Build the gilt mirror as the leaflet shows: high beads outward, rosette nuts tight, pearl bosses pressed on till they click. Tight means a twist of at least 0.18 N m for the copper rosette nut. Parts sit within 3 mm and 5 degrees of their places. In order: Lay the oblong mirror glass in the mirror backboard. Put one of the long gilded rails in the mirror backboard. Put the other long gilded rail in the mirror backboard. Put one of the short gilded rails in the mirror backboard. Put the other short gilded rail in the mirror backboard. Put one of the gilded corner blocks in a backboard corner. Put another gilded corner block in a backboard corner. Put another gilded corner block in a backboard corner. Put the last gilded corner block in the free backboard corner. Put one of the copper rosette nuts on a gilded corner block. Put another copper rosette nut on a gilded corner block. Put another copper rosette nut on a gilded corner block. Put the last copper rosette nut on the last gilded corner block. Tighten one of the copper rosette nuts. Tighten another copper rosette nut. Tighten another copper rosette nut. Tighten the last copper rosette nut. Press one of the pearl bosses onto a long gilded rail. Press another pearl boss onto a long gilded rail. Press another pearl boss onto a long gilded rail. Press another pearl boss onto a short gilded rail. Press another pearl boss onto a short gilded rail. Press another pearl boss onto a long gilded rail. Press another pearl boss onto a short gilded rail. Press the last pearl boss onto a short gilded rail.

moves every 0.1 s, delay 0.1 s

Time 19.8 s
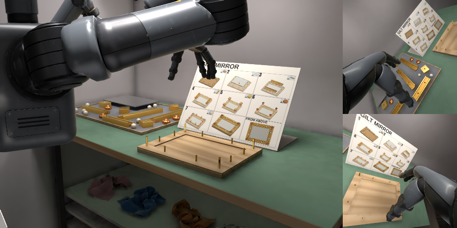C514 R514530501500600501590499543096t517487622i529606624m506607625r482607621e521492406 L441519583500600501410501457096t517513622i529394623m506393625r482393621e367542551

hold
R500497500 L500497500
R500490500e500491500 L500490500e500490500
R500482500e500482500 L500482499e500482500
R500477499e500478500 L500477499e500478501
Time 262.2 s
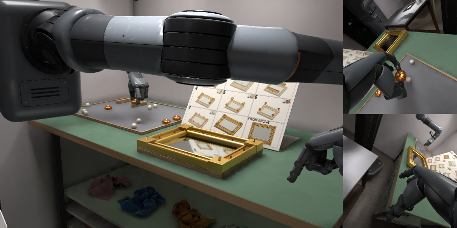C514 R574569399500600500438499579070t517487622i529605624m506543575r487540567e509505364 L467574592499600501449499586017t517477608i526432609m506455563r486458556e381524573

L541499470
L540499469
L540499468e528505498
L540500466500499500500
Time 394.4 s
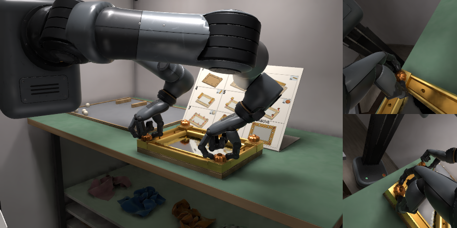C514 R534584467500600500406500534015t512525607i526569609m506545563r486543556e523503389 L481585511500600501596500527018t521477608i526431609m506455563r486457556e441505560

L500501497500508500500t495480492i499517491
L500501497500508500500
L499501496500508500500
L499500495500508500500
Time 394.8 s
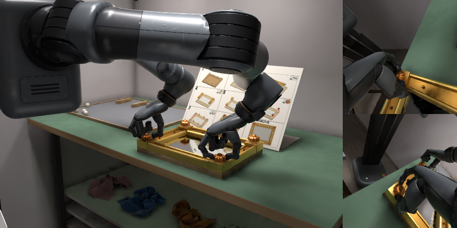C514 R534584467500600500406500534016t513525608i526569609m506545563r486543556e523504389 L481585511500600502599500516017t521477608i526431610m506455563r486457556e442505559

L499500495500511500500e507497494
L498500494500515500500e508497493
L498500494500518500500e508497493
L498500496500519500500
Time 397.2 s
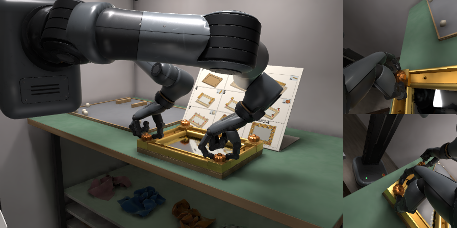C514 R535584468500600500406500534016t515524608i526569609m506545563r486543556e523504390 L481585511500600501599500485021t517479608i526428609m506455563r486457556e446504556

Lm500501503r500501503
Lm500501507r500501505
Li500500499m500502507r500501505
Lm500500506r500501506
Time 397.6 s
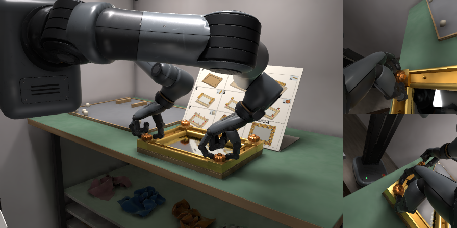C514 R535584468500600500406500534016t515524608i526569609m506545563r486543556e523504390 L481585511500600501599500485023t517480608i526427610m506457568r487458560e446504556

Lm500499505r500501505
Lr500501504
hold
Lm500500501
R500500498500507500500 Lr500500501
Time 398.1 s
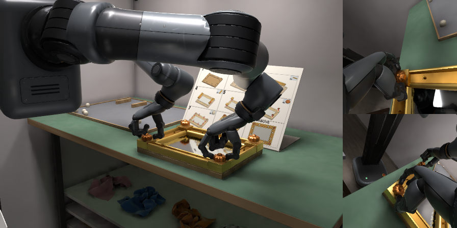C514 R535584468500600500406500534016t515524608i526569609m506545563r486543556e523504390 L481585511500600501599500485023t517480608i526427609m506456574r487460566e446504556

R500500498500514500500
R501500498500518500500t510518492i498484493
R500500498500518501500
R500500497500514501500
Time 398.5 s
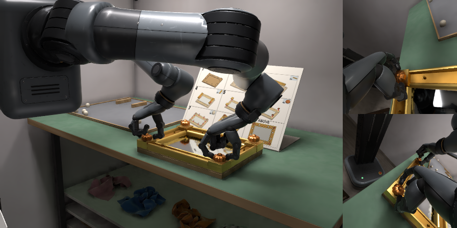C514 R535584468500600500413500549016t515525608i526569609m506545563r486543556e522503386 L481585511500600501599500485023t517480608i526427609m506456575r487460567e446504556

R499500496500510500500
R498500496500508500500
R498500496500507500500
R499500497500506500500
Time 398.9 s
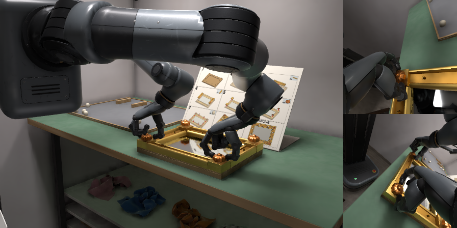C514 R535584468500600501422499562015t516525608i526568609m506545563r486543556e520502383 L481585511500600501599500485023t517480608i526427609m506456575r487460567e446504556

R499500497500507500500
R499500496500511500500
R498500496500515500500
R498500496500518501500e493490488
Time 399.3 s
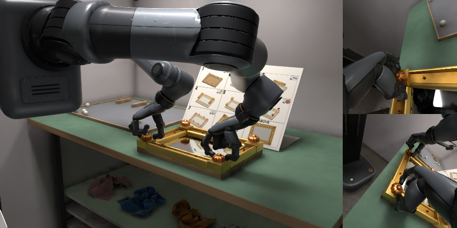C514 R536584468500600501429500570014t515526607i526568609m506545563r486543556e519501381 L481585511500600501599500485023t517480608i526427609m506456575r487460567e446504556

R498500496500518501500
R498500496500512500500t509517492i498483492
hold
hold
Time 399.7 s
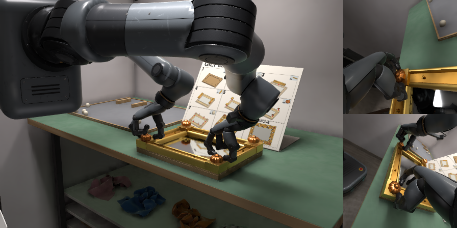C514 R536584468500600501447499585010t519529607i526566608m506545563r486543556e517498377 L481585511500600501599500485023t517480608i526426609m506456575r487460567e446504556

Rt506514494i499486494
R499499499t506513494i499487494 Li500501500
Rt505513494
R499500499i499486493
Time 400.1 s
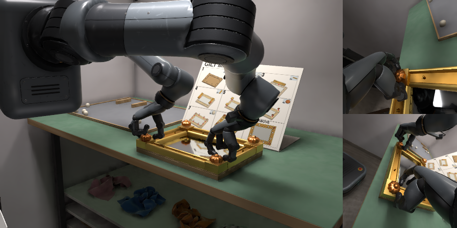C514 R536584468500600501447499585009t520530607i526565609m506545563r486543556e517498376 L481585511500600501599500485023t517480608i526426609m506456575r487460567e446504556

Li500502500
R499500500
hold
R499499499t504514494i499486493
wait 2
Rt502508497i499492497
Rt500501500i500499500
Rt500499500i500501500
Rt500498500i500502500
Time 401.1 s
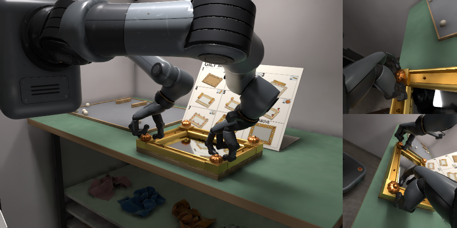C514 R536583468500600501447499585007t520531607i526564609m506545563r486543556e517498377 L481585511500600501599500485023t517480608i526427609m506456575r487460567e446504556

Rt500497500i500503499
Rt500496501i500503499
Rt500491500i501508500m500499504r500499503
Rt499490501i501508501m500498507r500497506
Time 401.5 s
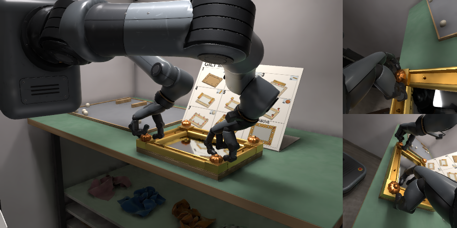C514 R536583468500600501447499585015t519525608i526569609m506544564r486543557e517498377 L481584511500600501599500485023t517480608i526427609m506456575r487460567e446504556

Rt498492501m500499508r500498507
Rt498497500i500502500m500500506r500499506
Rt499499499m500501504r500500505
Rm500501503
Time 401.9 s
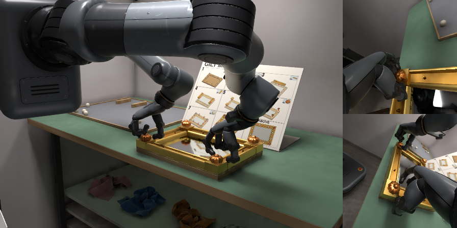C514 R536583468500600501447499585025t517518608i527575609m506543572r487541564e517498377 L481585511500600501599500485023t517480608i526427609m506456575r487460567e446504556

R499500499500496500500m500500502
R497499499500486500500
R496499499500474500500
R497499500500461500500
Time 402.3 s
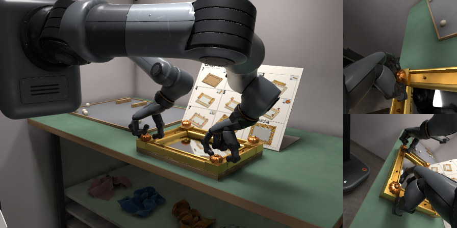C514 R535583467500600501435499576025t517518608i527575609m506544575r487541566e518499378 L481584510500600501599500485023t517480608i526427609m506456575r487460567e446504556

R498499501499453500500e515512536
R498499501499451500500
R498500500499450500500
R499500499499450500500e508507537
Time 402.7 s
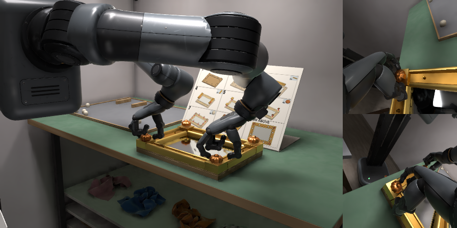C514 R534583468500600501400500506026t517518608i527577609m506544575r487541566e524506395 L481584511500600501599500485022t517480608i526427609m506456575r487460567e446504556

R499500498499451500500 Li500501499
R500501498499451499500i500497499
R501503497499450499500i500495499e502502521
R501503498500450500500
